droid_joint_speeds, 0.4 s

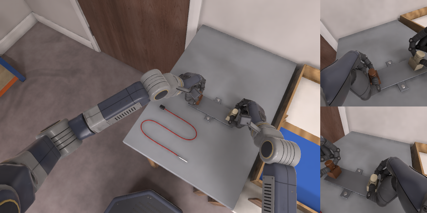R joints 26 37 -53 71 43 -47 25, 611 -47 799, 0 53 -85, 100 6 4, 8, tips 17 30 107, 19 61 107, 6 45 62, -10 43 56, -22 42 51. L joints 33 39 -62 77 33 -52 38, 606 82 801, 4 -42 -91, -100 -4 -2, 7, tips 18 -31 107, 18 -61 109, 6 -45 63, -10 -43 56, -22 -42 51. Torso joints 547. Base. Camera 265 -7 1493, 31 25 -92, 55 -84 -4

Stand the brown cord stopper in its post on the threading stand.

[0.00, 0.00, 0.00, 0.00, 0.00, 0.00, 0.00, 0.88, 0.000, -0.029, 0.011, -0.004, 0.029, 0.009, 0.000, 0.000, 0.000, 0.000, 0.000, 0.000, 0.000, 0.000, 0.000, 0.00, 0.00, 0.00, 0.00, 0.00, 0.00, 0.00, 0.88, -0.001, 0.026, 0.009, -0.005, -0.033, 0.013, 0.000, 0.000, 0.000, 0.000, 0.000, 0.000, 0.000, 0.000, 0.000, 0.000, 0.000, 0.000, 0.000]
